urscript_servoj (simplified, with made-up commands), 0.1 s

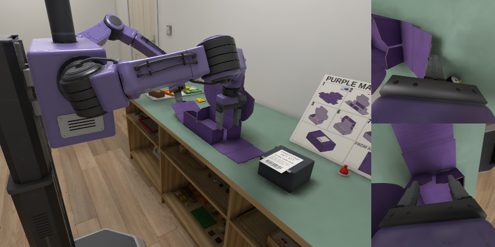R joints 106 23 61 79 -46 -85 -16, 573 -112 879, 0 0 -100, -100 1 0, 72. L joints 121 41 26 85 -7 -57 15, 551 258 845, 1 -45 -89, -2 89 -45, 0. Torso joints 705. Base. Camera 9 -788 1274, 44 80 -42, 88 -48 1
right: servoj([1.8446, 0.4013, 1.0724, 1.3714, -0.8024, -1.4839, -0.2804])
right: rq_move(60)
left: servoj([2.1105, 0.7072, 0.4511, 1.4889, -0.1292, -0.9941, 0.2537])
left: rq_move(255)
set_torso([0.705])
set_base([0.000, 0.000, 0.0000])

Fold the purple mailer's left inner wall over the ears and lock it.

right: servoj([1.8346, 0.3997, 1.0688, 1.3678, -0.8070, -1.4780, -0.2839])
right: rq_move(59)
left: servoj([2.1214, 0.7278, 0.5063, 1.4875, -0.0560, -1.0427, 0.2569])
set_base([0.000, 0.000, -0.0002])
